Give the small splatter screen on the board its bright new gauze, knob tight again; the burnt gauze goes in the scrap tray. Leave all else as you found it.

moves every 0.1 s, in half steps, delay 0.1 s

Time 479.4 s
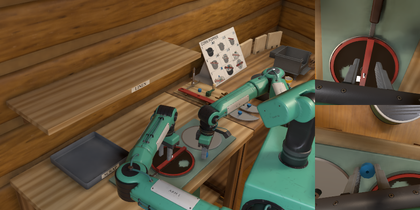C531 R556744542500600500466500406031e635670588 L512733529501600500424501566034e483682438

R500506496 L513498513
hold
R500500498 L500498498
hold
L502500498500500500492
L500508496
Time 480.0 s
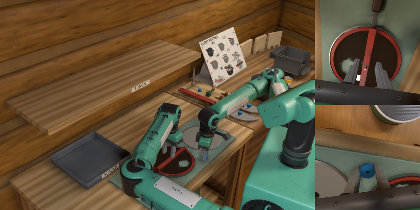C531 R556746542500600500466500406031e635670589 L515733532500600500424500566034e487682443

L500520496
L502532498
L504540498
L502536498
L500526498
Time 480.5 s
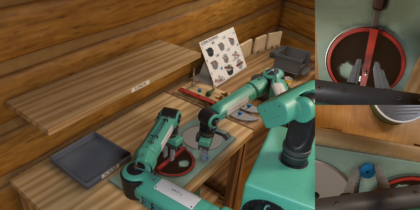C531 R556746542500600500466500406031e635670589 L515739532501600500424500565026e487686443

L500514498
L502504498500500502482
hold
hold
L500498498
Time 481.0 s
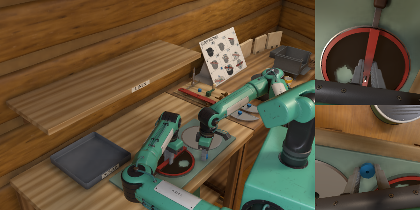C531 R556746542500600500466500406031e635670589 L515743532500600500424500565015e487688443

L500496498
L500488498
R500500498500502500510 L500476498
R500500498502502500509 L500460496
R500496498502500500500 L501448494
R500480498 L496438480
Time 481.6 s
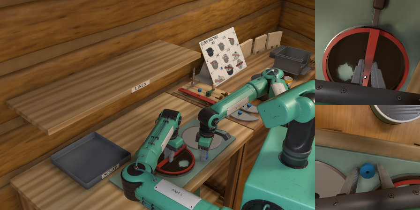C531 R556746542500600500465500406040e634671589 L515739532499600500424500565015e487686443

R498460498500500502500 L488438459e473468466
R482430494505500514500 L475460423e453480436
R459416492512500527500 L465482397e442494411
R417442485517500540500 L460496384500500498500
R379484479518502544500e423486505 L460498382
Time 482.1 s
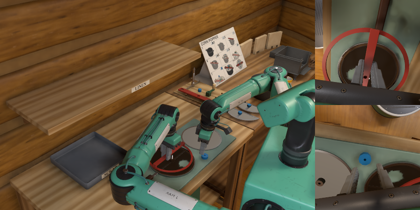C531 R552733542490599504465500406040e636667588 L510728518499600501424499566015e478680430

R363506478516502544500e396488501 L460498382
R372510477515500539500e396498497 L462498384
R405506480512500529500 L467498393
R441502487506500521500 L472496405
R472500494503500510500 L480498430
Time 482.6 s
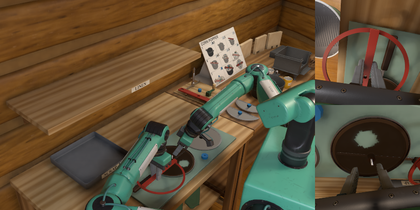C531 R522732537458589517464501407040e614665588 L500727489500600501424499565015e467681402

L488498457
L494498481
L499498494
hold
hold
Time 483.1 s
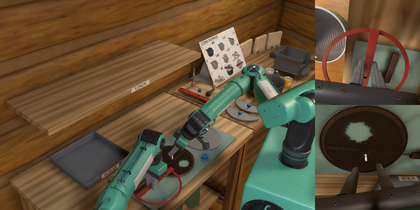C531 R518733536454587518464500407040e611666588 L497727479500600500424500565015e465681391

R502510498500500500492
R502522498
R502536500500498502500
R502540500502498502500
R502536498
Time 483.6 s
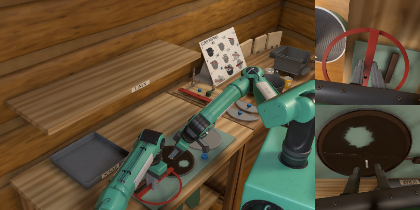C531 R518738536453587517465500406032e611668588 L497727479500600500424500565015e465681391

R500526496
R500514498
R500504498500500500482
R502500498
hold
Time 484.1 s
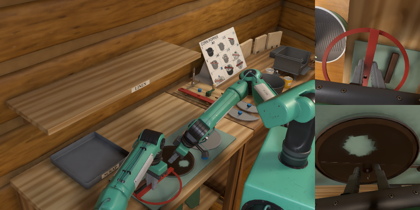C531 R518743536453586518465500406020e610672588 L497727479500600500424500565015e465681391

hold
R502496498
R502484498
R500466498500500500490
R500446498
R494434497
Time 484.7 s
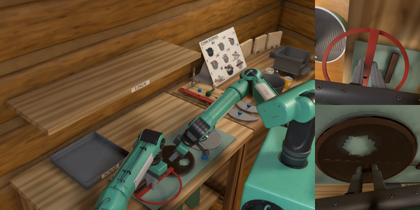C531 R519741536453586518465500406019e611670588 L497727479500600500424500565015e465682391

R468446503e480468494
R435466512e455476490
R404488518e431488486
R386502520e415500481
R378506519e408500474
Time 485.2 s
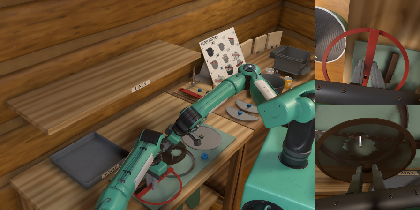C531 R503730539453587517465500406019e599664585 L497727479500600500424500565015e465681391

R376508517
R375504511
R373504503
R374504497
R374506491
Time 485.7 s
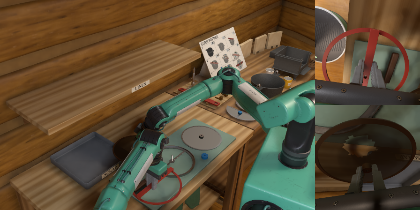C531 R473732542454587517465500406019e579665577 L497727479500600500424500565015e465682391

R375504485
R375502483
R381504482
R393506483
R421520487
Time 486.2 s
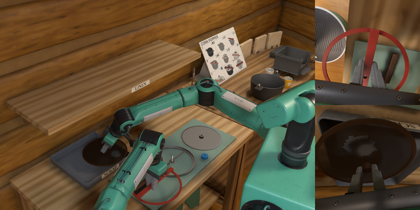C531 R440734539454587517465500406019e554671559 L497727479500600500424500565015e465682391

R452536494
R480548498
R496548500
R502538500
R502524498
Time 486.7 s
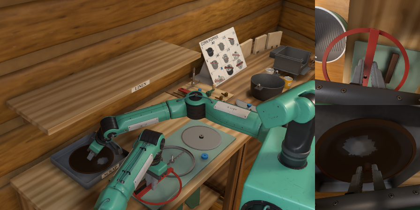C531 R427743537453586518465500406019e544679547 L497727479500600500424500565015e465682391

hold
R504502498
hold
hold
R502498500
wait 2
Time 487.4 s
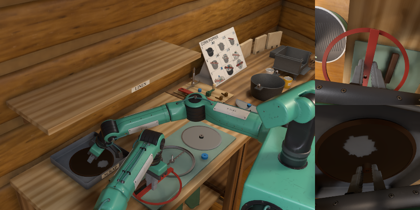C531 R427746537453586518465500406019e544681547 L497727479500600500424500565015e465682391

hold
R502498498500500500514
hold
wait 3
R504488500
R504472500
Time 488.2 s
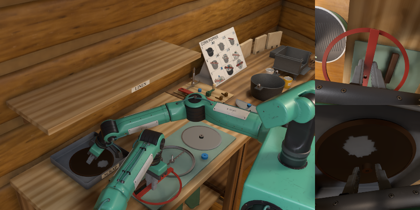C531 R427746537453586518465500406033e544681547 L497727479500600500424500565015e465682391

R524456496498502498500
R555446487497504494500
R592454484495506492500
R620472478495506490500
R638488488493508489500
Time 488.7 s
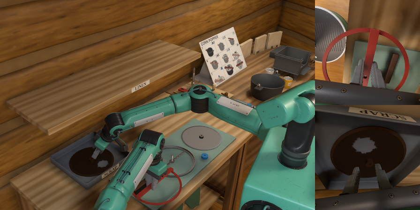C531 R438736535456588517463499407033e550673555 L497727479500600500424500565015e465682391

R640492502493508489500
R636496524491510487500
R633496542489512483500
R629498557490512481500
R627496565491510483500e600490551
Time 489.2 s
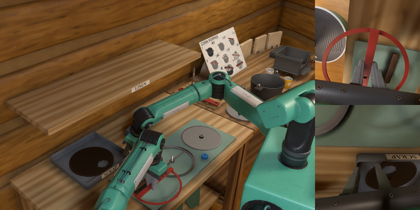C531 R472734538467593514455498411033e573667574 L497727479500600500424500565015e465682391

R625496567491510485500
R625496567491510485500
R625498567491510485500
R623496567491510485506
R625498565491510485500
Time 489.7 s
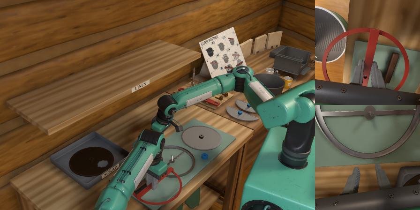C531 R504734556480598510447497415033e601667586 L497727479500600500424500565015e465682391

R627498565491512483500e605504511
R627500561491512483500
R628502553493510487500
R627506545493508489500
R619508539495506490500
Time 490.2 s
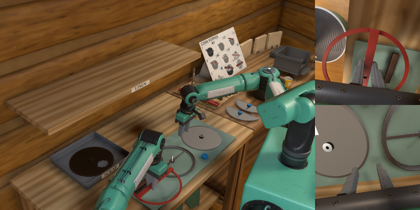C531 R537734573493600503439498421039e632669589 L497727479500600500424500565015e465682391

R592506528495506490500
R561504517497504492500
R532502507
R512500501500502498500
hold
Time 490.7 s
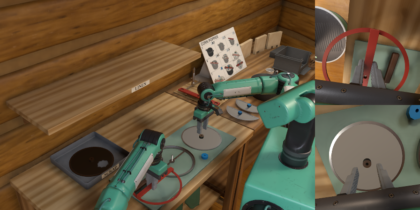C531 R557736580500600500436499424039e651674586 L497727479500600500424500565015e465682391

hold
R500516498500500500492
R498532498
R498540500502500500500
R498536498
